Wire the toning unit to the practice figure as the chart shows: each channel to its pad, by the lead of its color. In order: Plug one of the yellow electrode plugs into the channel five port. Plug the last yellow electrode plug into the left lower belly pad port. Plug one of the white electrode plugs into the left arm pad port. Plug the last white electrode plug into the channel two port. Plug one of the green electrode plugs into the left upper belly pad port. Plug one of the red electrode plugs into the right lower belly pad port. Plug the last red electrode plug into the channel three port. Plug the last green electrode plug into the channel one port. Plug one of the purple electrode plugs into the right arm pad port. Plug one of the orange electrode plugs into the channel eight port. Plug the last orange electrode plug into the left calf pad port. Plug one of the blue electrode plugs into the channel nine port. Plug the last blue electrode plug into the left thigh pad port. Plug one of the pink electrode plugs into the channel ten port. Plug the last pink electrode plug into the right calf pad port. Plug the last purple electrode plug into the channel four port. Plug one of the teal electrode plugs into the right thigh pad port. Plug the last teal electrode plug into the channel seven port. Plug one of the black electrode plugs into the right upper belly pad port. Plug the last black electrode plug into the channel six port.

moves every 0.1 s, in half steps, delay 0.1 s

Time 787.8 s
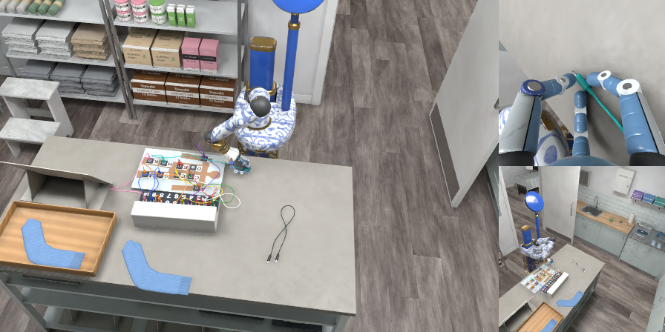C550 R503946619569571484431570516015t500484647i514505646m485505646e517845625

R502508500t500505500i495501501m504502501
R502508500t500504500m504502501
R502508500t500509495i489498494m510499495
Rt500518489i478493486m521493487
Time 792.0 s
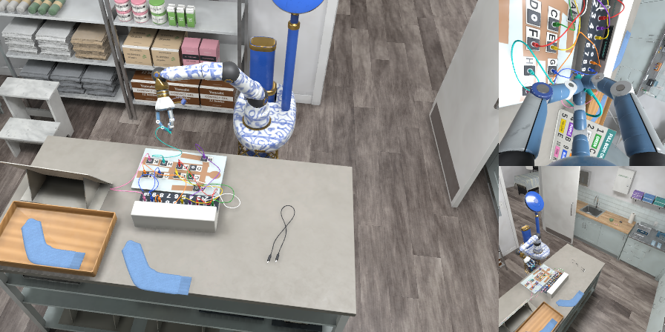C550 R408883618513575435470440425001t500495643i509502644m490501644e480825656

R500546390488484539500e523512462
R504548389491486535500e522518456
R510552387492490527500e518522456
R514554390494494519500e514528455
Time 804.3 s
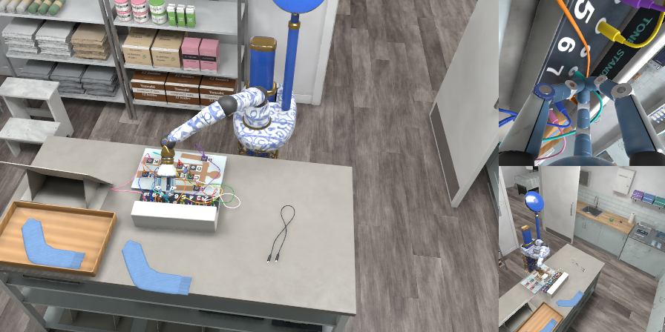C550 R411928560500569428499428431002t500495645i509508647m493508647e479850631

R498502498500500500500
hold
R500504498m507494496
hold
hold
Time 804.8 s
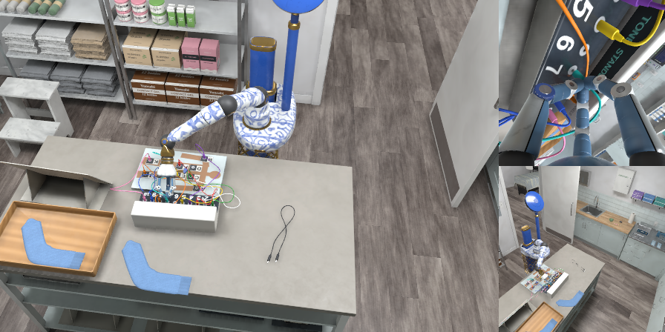C550 R411928560500569428499428431001t500495645i509506646m493506647e479850631

R500508500502500500500t500499500i496497498m504496498
R500512500
R500516500
R500520500504500500500t500503498i493494496m507494495
R500522500t500503499
R500522500
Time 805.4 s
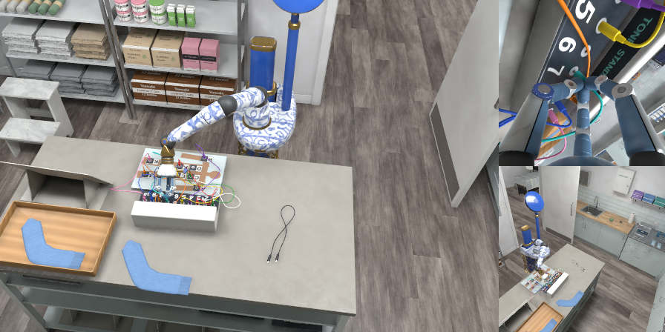C550 R411929560499569428499428431003t500495644i510509647m492507647e479850631

R498520498504500500500t500502499i490493495m510494495
R500512500t500499500i494498497m505497497
hold
hold
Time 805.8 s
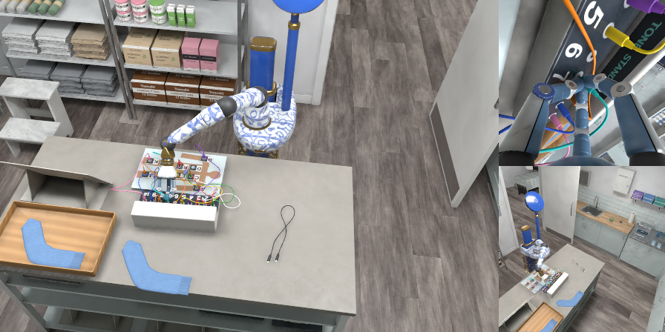C550 R411932560500570429499429430002t500494645i510505647m491504647e479851630

Rt500501500i494498498
Rm506498498
Rt500506497i488494493m512494493
Rt500502498i492497495m508497495
R498502500t500493500i500501498m499501498
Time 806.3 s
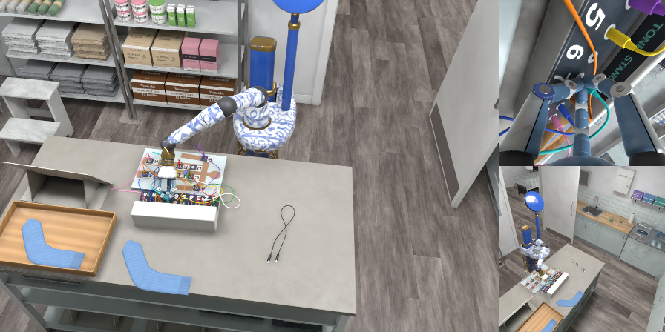C550 R411932560500570429499429430001t500495644i510504647m491504647e479851630

Rt500487502i505505500m494505500
Ri506505501m493506501
R500500500i506505501
Rt500494502
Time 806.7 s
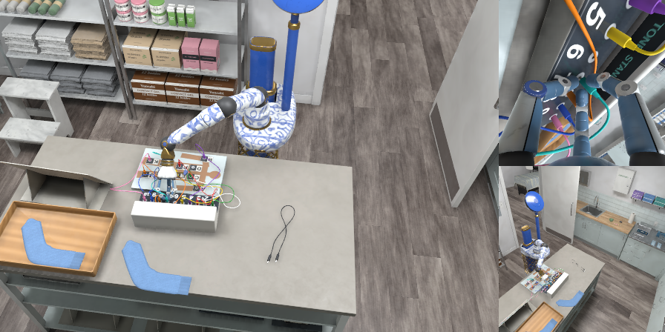C550 R411932560500571429499429429016t500486645i515509647m486508646e479851630

Rt500493503i501501500m496502501
Rt500493503
R500496498t500492503i499499500
R500490496t500491503m496502501
R497486494
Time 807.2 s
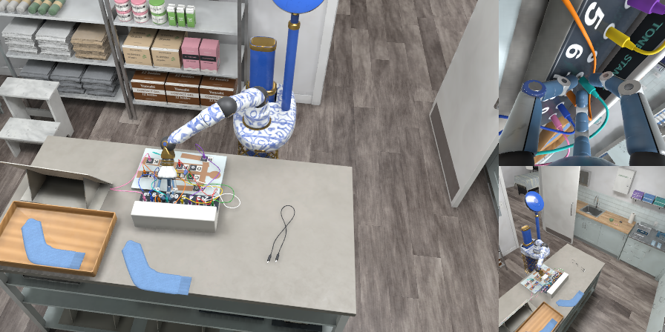C550 R411931560499571429499429429020t500482646i516510647m484509646e479851631

R497482494502502500500t500493501i502501500m496503500
R499480492505510493500t500497500i502501500m496504501
R501480492511518485500t500502499m496505501
R499486494512522483500t500504499
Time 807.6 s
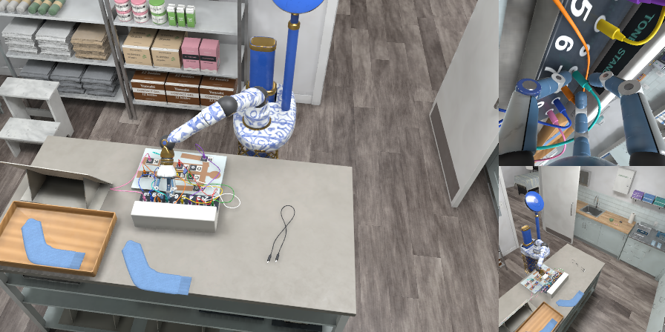C550 R411927559499573432492432427027t500475648i517510647m482510646e481850630

R500494496515524485500
R500496496515524485500
R500498496513524485500
R498500498513526485500m499500500
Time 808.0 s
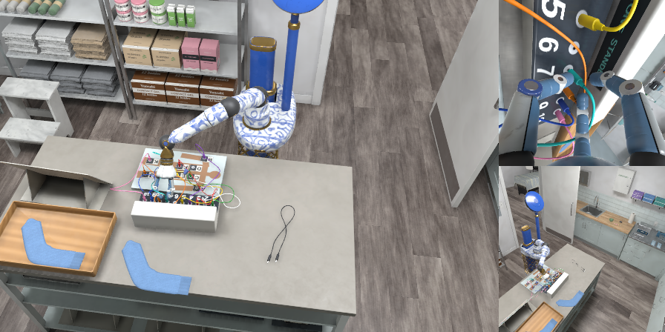C550 R411926558496580440471442424027t500479647i518510647m481513647e483851628

R500500498513526485500
R502500496513526487500m499498500e508520483
R502502496515526487500m500497500
R502502496513526487500
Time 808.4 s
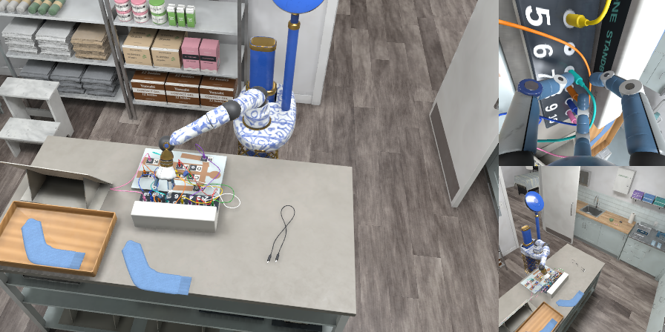C550 R410925558494586449450454427027t500479647i518510647m481514647e484855625

R500502498513526489500m500496500
R500502498513528489500m500495500
R502504498513528489500m500495500
R502504498511528489500m499494500
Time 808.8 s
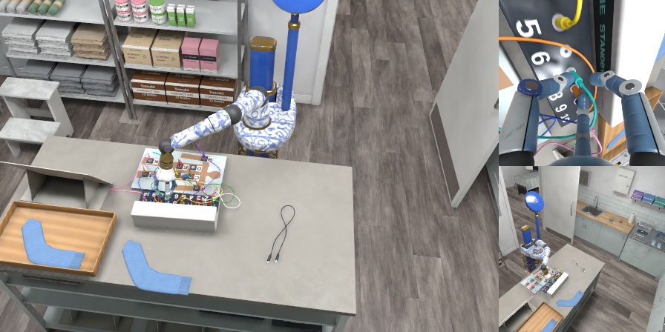C550 R410925557492591460432465436026t500479647i518510647m483513647e484859624

R500504498511528491500
R500502498511530491500m498495500
R500502500511530493500m499498500
R500500498511528493500m501502500
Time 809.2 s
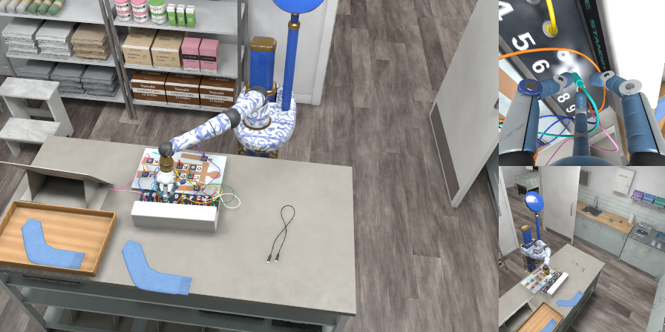C550 R410926557490595470417476451025t500479647i518510647m481507647e483863622

R502500498511528493500m501503500
R500500498512530495500
R500500498510528497500
R500500500506516497500
